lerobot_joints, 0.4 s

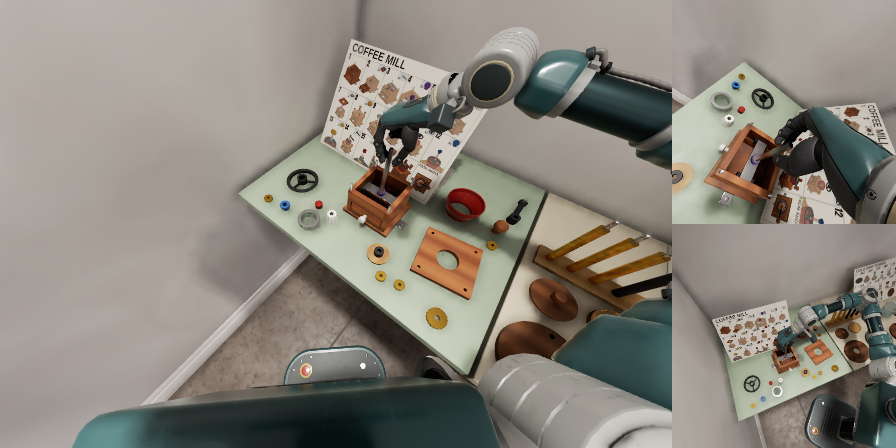R joints 112 66 -103 117 98 -55 5, 495 -150 188, 2 1 -100, 69 72 3, 12, tips 15 33 125, 24 59 126, 7 60 126, -10 42 57, -22 42 52. Torso joints 566. Base. Camera 123 -9 514, 54 -3 -84, -7 -100 0
{"j1.pos": 112.1, "j2.pos": 65.9, "j3.pos": -102.6, "j4.pos": 116.7, "j5.pos": 97.9, "j6.pos": -54.6, "j7.pos": 4.7, "grip.pos": 12, "thumb_x.pos": 15.2, "thumb_y.pos": 32.7, "thumb_z.pos": 124.8, "index_x.pos": 24.3, "index_y.pos": 58.8, "index_z.pos": 125.5, "middle_x.pos": 6.6, "middle_y.pos": 60.4, "middle_z.pos": 125.6, "ring_x.pos": -9.9, "ring_y.pos": 42.4, "ring_z.pos": 56.7, "little_x.pos": -22.1, "little_y.pos": 41.7, "little_z.pos": 51.6, "t1.pos": 566.3, "forward.pos": 0.0, "left.pos": 0.0, "turn_left.pos": 0.0}

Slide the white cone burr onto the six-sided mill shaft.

{"j1.pos": 115.2, "j2.pos": 64.7, "j3.pos": -98.8, "j4.pos": 114.4, "j5.pos": 102.4, "j6.pos": -60.1, "j7.pos": 4.0, "grip.pos": 24, "thumb_x.pos": 15.2, "thumb_y.pos": 28.5, "thumb_z.pos": 124.8, "index_x.pos": 24.3, "index_y.pos": 65.4, "index_z.pos": 125.6, "middle_x.pos": 6.6, "middle_y.pos": 66.2, "middle_z.pos": 125.7, "ring_x.pos": -9.9, "ring_y.pos": 39.6, "ring_z.pos": 63.4, "little_x.pos": -21.2, "little_y.pos": 39.2, "little_z.pos": 58.0, "t1.pos": 566.2, "forward.pos": 0.0, "left.pos": 0.0, "turn_left.pos": 0.0}
